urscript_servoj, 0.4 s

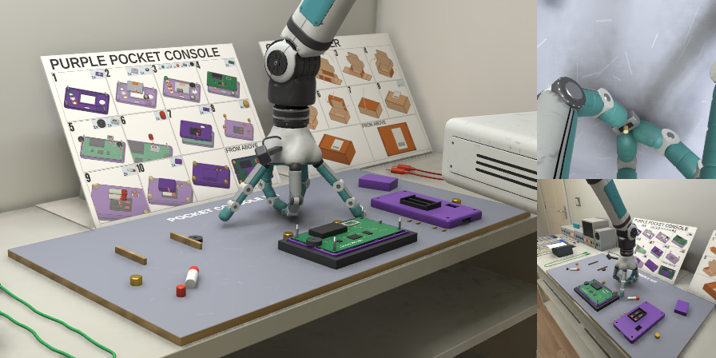R joints -22 44 101 0 35 40, 561 200 20, -1 0 -100, 95 -32 -1, 11, tips 0 -13 132, 109 -35 133, 8 12 132, -8 11 132, -108 -35 133. Torso joints 709. Base. Camera -617 859 424, 86 -45 -25, -46 -89 2
servoj([-0.3759, 0.7710, 1.7608, 0.0075, 0.6115, 0.6905])
rq_move(237)
set_thumb([0.000, -0.013, 0.132])
set_index([0.109, -0.035, 0.133])
set_middle([0.008, 0.012, 0.132])
set_ring([-0.008, 0.011, 0.132])
set_little([-0.108, -0.035, 0.133])
set_torso([0.709])
set_base([0.000, 0.000, 0.0000])

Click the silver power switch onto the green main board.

servoj([-0.3843, 0.5601, 2.0100, 0.0041, 0.5735, 0.3922])
rq_move(242)
set_thumb([0.000, -0.011, 0.131])
set_middle([0.007, 0.010, 0.131])
set_ring([-0.007, 0.010, 0.131])
set_little([-0.107, -0.035, 0.133])
set_base([0.000, 0.000, -0.0001])
